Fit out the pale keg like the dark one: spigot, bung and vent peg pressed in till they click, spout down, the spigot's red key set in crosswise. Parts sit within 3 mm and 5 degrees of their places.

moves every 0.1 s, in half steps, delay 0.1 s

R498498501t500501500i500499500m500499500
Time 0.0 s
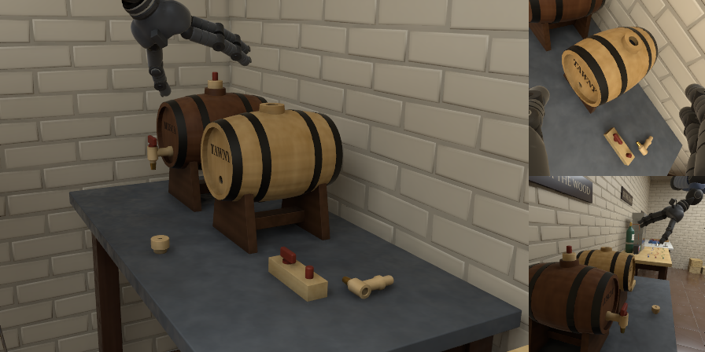C515 R471524555548566558587458476152t500408677i515590678m485590678e501434431

R502502501503506505500t500509500i500491500m500491500
R509508498507514510500t500512500i500488500m500488500
R519518493511524518500t500511499i500489499m500489499
R527528487517534528500t500508499i500490499m500490499
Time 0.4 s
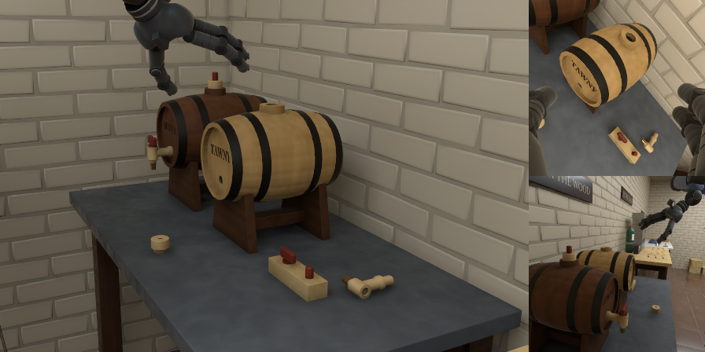C515 R473525554548567556588464468138t500419677i515579679m485579679e501435430

R534536485523544536500t500506500i500489500m500489500
R540538483526550541500t500506500i500488500m500488500
R542540483527552543500t500506500i500488500m500488500
R545542482527554543500t500507500i500488500m500488500
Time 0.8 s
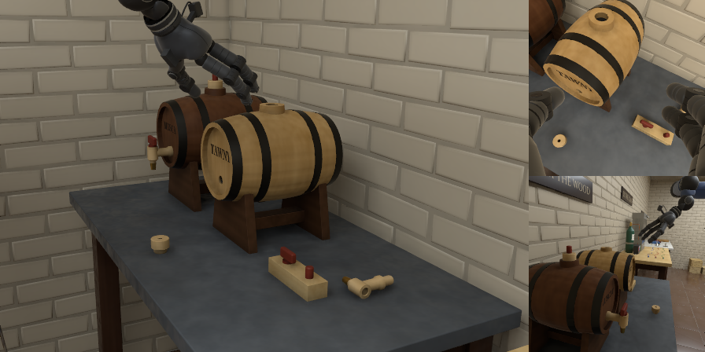C515 R482534550547571552576497435116t500427677i515565678m485565678e503445423

R545542482526554541500t500508500i500488500m500488500e502554451
R544540484526556539500t500509500i500488500m500488500
R542540483526558539500t500509500i500495500m500495500
R543542481526558539500t500509500i500495500m500495500
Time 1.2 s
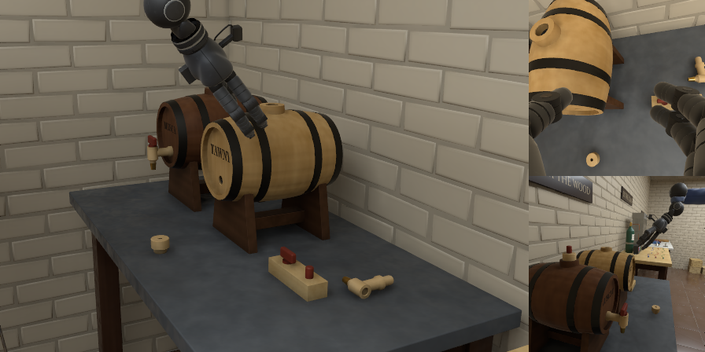C515 R492544546545576547537532413091t500437677i515551678m485551678e504457413

R543542481525558536500t500510500
R545540480525558536500t500510500i500497500m500497500
R545540482525560536500t500503500i500495500m500495500
R543542481524560534500t500514498i500486498m500486498
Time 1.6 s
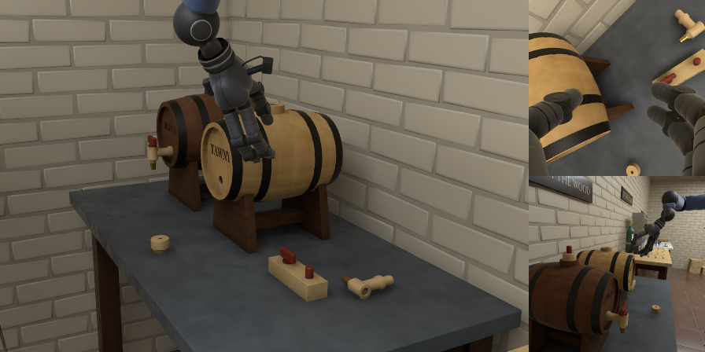C515 R503554541542580542484552416076t500449677i515548678m485548678e503469405

R542542483522560531500t500505500i500497500m500497500e495542476
R545542482522562531500t500500501i500504500m500504500
R545540482522564531500t500495501
R545542482522564531500t500497500
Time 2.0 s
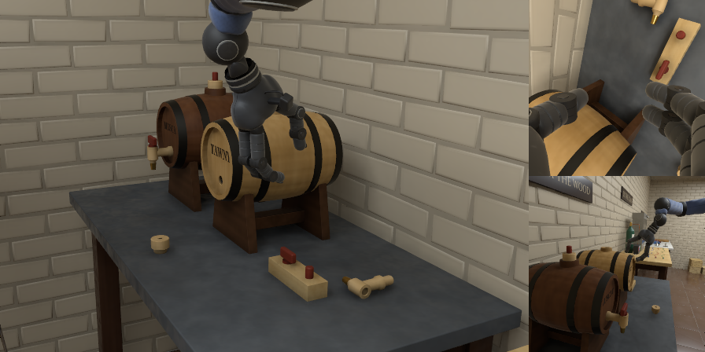C515 R513564537540584537436554446068t500453677i515544678m485544678e502478401

R545540482521564529500
R543542481521564529500
R544540484521566527500
R545542482519566526500e492540493
